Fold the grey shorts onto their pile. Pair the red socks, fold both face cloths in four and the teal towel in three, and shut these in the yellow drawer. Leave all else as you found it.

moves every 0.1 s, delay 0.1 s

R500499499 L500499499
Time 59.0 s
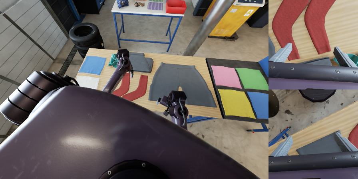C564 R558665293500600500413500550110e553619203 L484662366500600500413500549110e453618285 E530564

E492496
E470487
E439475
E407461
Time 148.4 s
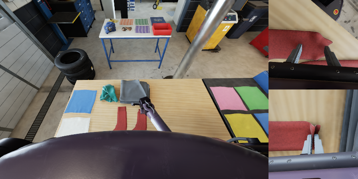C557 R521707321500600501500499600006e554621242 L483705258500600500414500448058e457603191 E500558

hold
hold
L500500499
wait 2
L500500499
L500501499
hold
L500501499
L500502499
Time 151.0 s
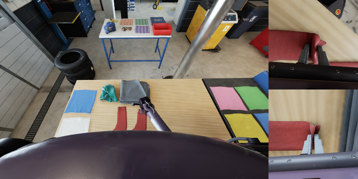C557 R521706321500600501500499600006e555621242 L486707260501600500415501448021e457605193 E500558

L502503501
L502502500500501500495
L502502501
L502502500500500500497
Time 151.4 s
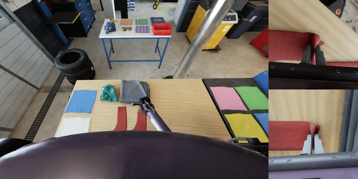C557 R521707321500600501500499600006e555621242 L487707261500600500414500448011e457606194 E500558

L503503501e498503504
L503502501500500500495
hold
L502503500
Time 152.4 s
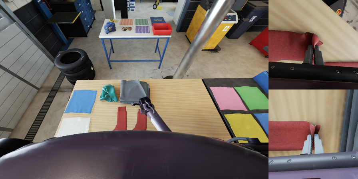C557 R521707321500600501500499600006e555621242 L488707261500600500415500448004e456607195 E500558

Le477509508
L500502500e468510511
Le467509513
Le469508514
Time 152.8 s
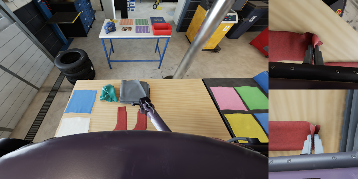C557 R521707321500600501500499600006e555622242 L489707261500600500414500448004e444611199 E500558

L500502499e471506515
Le473505516
Le475504517
Le477503517
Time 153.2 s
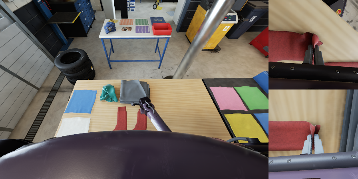C557 R521707321500600501500499600006e555621242 L489707261500600500414500448004e431613206 E500558

R501500497 L499499499e482502513
R501495497499499500500 L499493499e489500507
R501486498499498500495 L501485499499499500500e490498504
R500477499 L501477499e487498506
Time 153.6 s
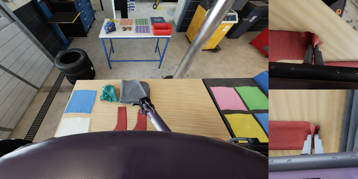C557 R521704320500600500499500600006e555622241 L489703261500600500415500448004e425613210 E500558

R500473499499499500500 L500474499500498501500
R499473500499498499500 L500473499
R499473501499497499500 L501473499500498500500
R499473501500497500500 L503474499500497500500
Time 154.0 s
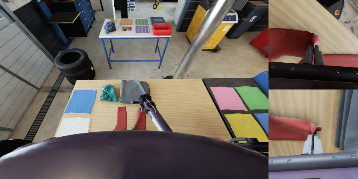C557 R521692321501600499496501600004e557622240 L489691261500600500416500445004e418612214 E500558

R498474501500496500500 L506475497500496500500
R498475502500495500500 L510475497500495500500
R498478503500495500500 L511478496500495501500
R498483502 L510483497499496501500
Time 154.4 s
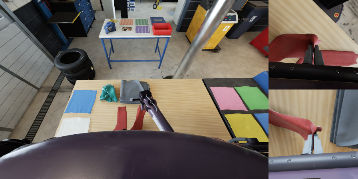C557 R520682322501600499490501599004e557622240 L492681260500600500420500440004e414613225 E500558

R498489501500498500500 L507490498
R499495500 L504495497
hold
hold
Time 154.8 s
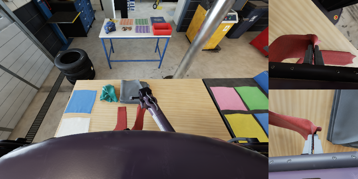C557 R519678322501600499487501599004e557622240 L494678259500600499421499439004e414614228 E500558

hold
hold
hold
R500500500 L501500500
hold
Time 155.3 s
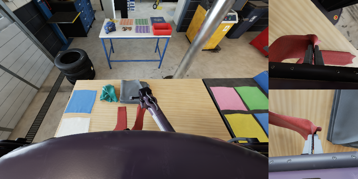C557 R519678322501600499487501599004e557622241 L494678259500600499421499439004e414614228 E500558

L501500499500499500500
hold
hold
hold
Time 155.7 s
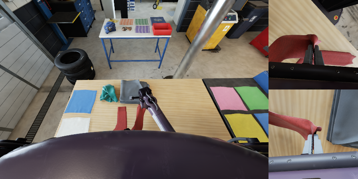C557 R519678323501600499487501599004e557622241 L494678260500600499422499438004e414614228 E500558

B500505500
B500516501
B500529501
B500540501
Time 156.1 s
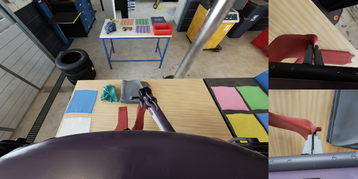C557 R517678323500600499487501599004e556622241 L493678260499600499422499438004e414614228 E500558

B500548502
B500552502
B499553502
B499549501
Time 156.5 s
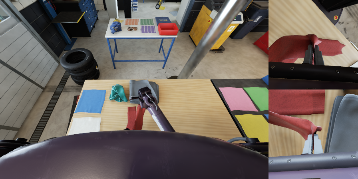C557 R519678323501600499487501599004e558622241 L495678259500600499422500438004e415614227 E500558

B500542501
B500533501
B500521501
B500508500
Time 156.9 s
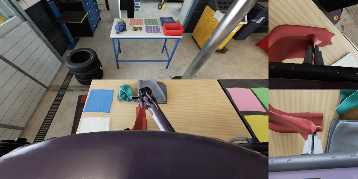C557 R520678323501600499487501599004e560622241 L496678260500600499422500438004e417614228 E500558

hold
hold
hold
hold
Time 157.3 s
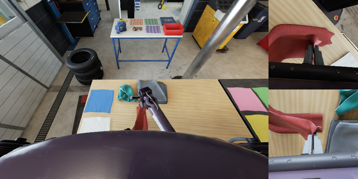C557 R519678323500600499487501599004e556622241 L494678260500600499422499438004e413614228 E500558

hold
hold
hold
hold
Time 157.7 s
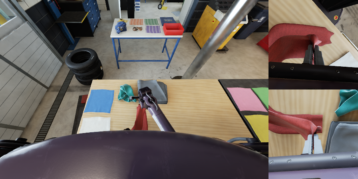C557 R519678323501600499487501599004e557622241 L495678260500600499422500438004e415614228 E500558

hold
hold
hold
R505500497 L505500497
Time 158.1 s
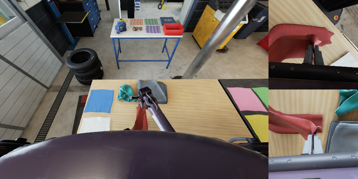C557 R519678323501600499487501599004e557622241 L494678260500600499422499438004e414614228 E500558

R512500494 L511500494
R518501492 L516502492
R521503491501501501500 L519503491501501500500
R517504492 L517505492
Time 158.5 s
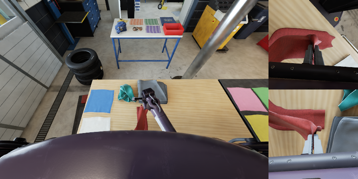C557 R526679320500600500488500599004e559622235 L501679257500600500421500439004e418616233 E500558

R513507495 L512508494
R508513497 L507513496
R503518497 L503518498
R496518500 L497518500
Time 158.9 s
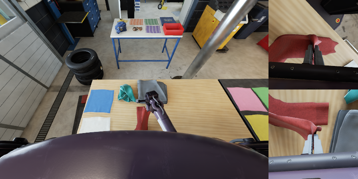C557 R530685318500600500488500599004e559621233 L504685255500600500421500439004e422617230 E500558

R490516503 L491515503
R486514505 L486514505
R484513506 L483514505
R485514505 L485516504
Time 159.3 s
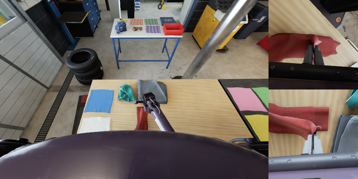C557 R523693321500600500488500599004e557622238 L498692258500600500421500439004e422616221 E500558

R488516503 L488517503
R491518503 L491517503
R492517502 L493518503
R494514501 L494515501
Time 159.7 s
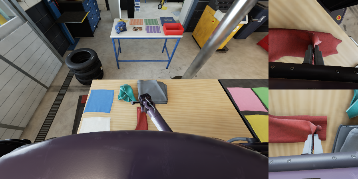C557 R520700322500600500488500599004e555621242 L494700259500600500421500439004e424615215 E500558

R497510501 L496511500
R498505500
L500501499
hold
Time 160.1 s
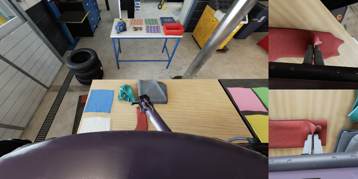C557 R519702323500600500488500599004e554621243 L493703259500600500421500439004e425614213 E500558

hold
R500502499 L499502500
R500505499500500500509 L498504501
R499504500 L498503501
R499501501500500500510 L498502500500500500510
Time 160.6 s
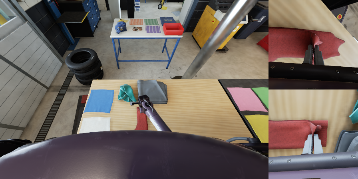C557 R518704323500600500488500599005e553621244 L493704260500600500421500439004e425614213 E500558

R499500500500500500504 L498501498500500500509
L498500498500500500519
R500499500 L497499498
R500499501500500500507 L497499498500500500523
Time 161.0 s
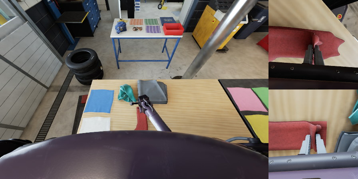C557 R518704323500600500488500599014e553621244 L492704260500600500421500439013e425614212 E500558

R500500501 L497500498
R500500501501500500518 L497500497500500500520
R500499502 L497499497
R500499502500500500524 L497499497500500500510
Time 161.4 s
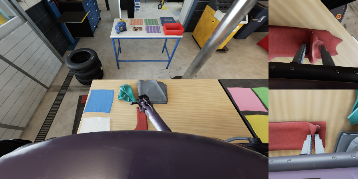C557 R518704324500600501488499599009e553621245 L490704259500600500421500439041e424613211 E500558

R500499503 L497500496
R500500503500500500508 L496500495500500500509
R500500503 L496500494
R500499503500500500505 L495500494500500500510
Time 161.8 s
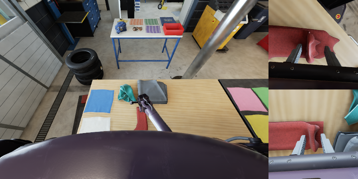C557 R518704326500600500488500599039e552621247 L489704257500600500421500439060e423612210 E500558

R500499503 L495500495
R500499503 L496499495
L498499496
hold
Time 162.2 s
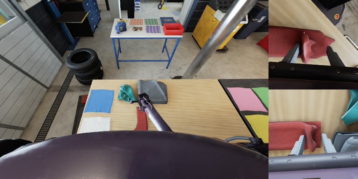C557 R518704327500600500488500599044e552621248 L487704255500600500421500439070e421611208 E500558

hold
hold
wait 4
R500491498500500500503 L500492498
R500482498500500500505 L500482498
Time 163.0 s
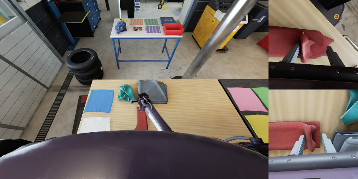C557 R518703327500600500488500599044e552621247 L487703255500600500421500439070e420611208 E500558

R500472498 L499472498501500501500
R501466497500501500507 L500467498
R501470498 L500471498
R500479498 L500479498
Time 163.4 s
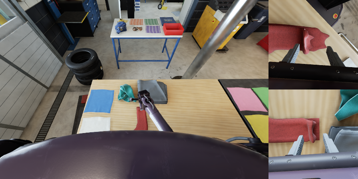C557 R518690327500600500489500599051e554621244 L486690255500600501421500439070e413610214 E500558

R500489498 L500489499
hold
hold
hold
R501502498500500500495 L503502501500500500492
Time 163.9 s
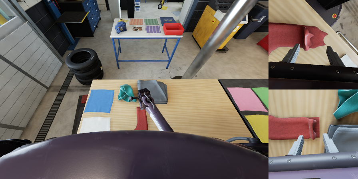C557 R518687326500600500489500599051e554621244 L486687255500600501421500439070e411610216 E500558

R501505496500499500487 L507504505500499500477
R502508493 L510508508
R502511492500500500478 L512511510500500500461
R502513492 L511513508
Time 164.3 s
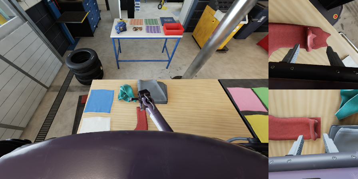C557 R518691324500600500488500599041e555621242 L490691258500600500421500438056e417612216 E500558

R501514493500500500484 L508513506500500500469
R501514496 L504514503
R500515498 L502515501
R500516500 L500517499
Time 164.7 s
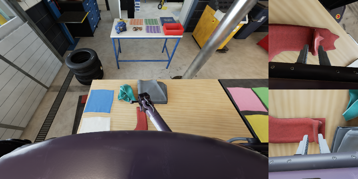C557 R518698322500600500488500599025e554621242 L492697260500600500421500438025e423614214 E500558

R500517499e501500505 L500517499
R500514499 L501514499
R501510499 L501510499
R500505499 L500505499
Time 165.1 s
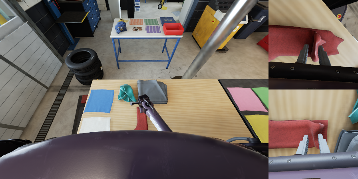C557 R518704322500600500488500599025e554621244 L492704260500600500421500438025e426614212 E500558

hold
L500500499
hold
hold
R500500500 L500500500
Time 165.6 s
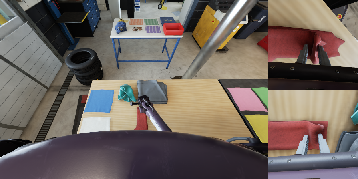C557 R518704322500600500488500599025e554621244 L492704260500600500421500438025e426614212 E500558

R500501500 L500501500
R500502499 L500502499
R500502499
R500502499 L500501499
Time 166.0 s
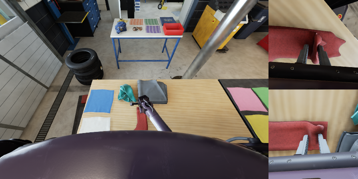C557 R518705323500600500488500599025e554621244 L492705260500600500421500438025e427614212 E500558

R500502499
R501502499 L501501499
R501502499500500500504 L500500499500500500506
R500501499 L499500498
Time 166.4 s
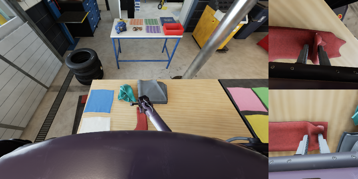C557 R518706323500600500488500599025e553621245 L492705260500600500421500438025e427615212 E500558

R500501500500500500507 L498500497500500500512
R500502501 L497500497
R500501501500500500504 L497500497500500500518
R500501501 L497500498
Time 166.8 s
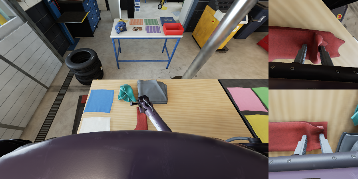C557 R518706323500600500488500599036e553621246 L491706259500600500421500438043e426614211 E500558

R500502501500500500504 L498499498500500500507
R500501502 L498500497
R500501502501500500503 L497501497500500500506
R501502502 L497501497
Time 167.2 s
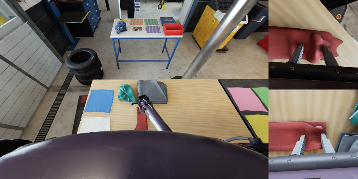C557 R518706324500600500488500599042e553621246 L490706258500600500421500438056e426613210 E500558

R501502501500500500504 L497500497500500500506
R501502501 L497500497
R501501501500500500503 L498501498500500500506
R500501501 L498501497
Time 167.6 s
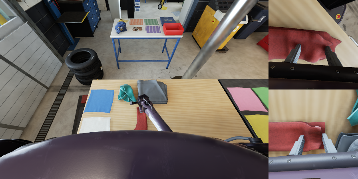C557 R518706325500600500488500599049e552621247 L489706258500600500421500438068e425613209 E500558

R500502501501500500504 L497500497500500500507
R500501502 L497501496
R501501501 L498501497
hold
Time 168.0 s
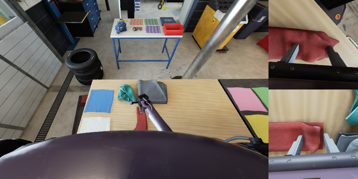C557 R518706326500600500488500599053e552621248 L488706257500600500421500438075e424612208 E500558

hold
hold
R501495500 L499494499
R501487500 L499486499
R500479500 L500478499
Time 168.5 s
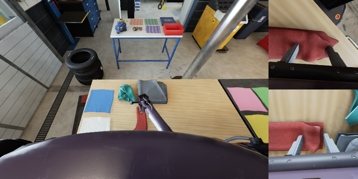C557 R518704326500600500488500599053e553621247 L487704256500600500421500438075e422611208 E500558

R500472499 L499472500
R501469499 L499470500
R501470499 L499471499500501501500
R500477499 L500477499
